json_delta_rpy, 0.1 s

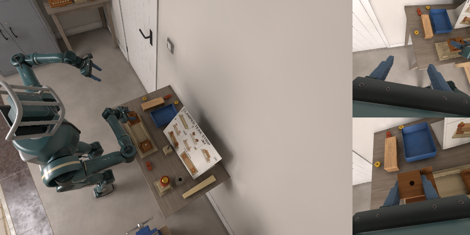R 493 53 939, 71 0 -71, 0 -100 0, 44. L 401 354 1100, 57 -23 -79, -38 -92 -1, 80. Base. Camera 330 -601 2189, 31 35 -88, 86 -49 10

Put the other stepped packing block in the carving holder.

{"right": {"position": {"x": 0.2, "y": -0.1, "z": -2.9}, "grip": 0.31}}
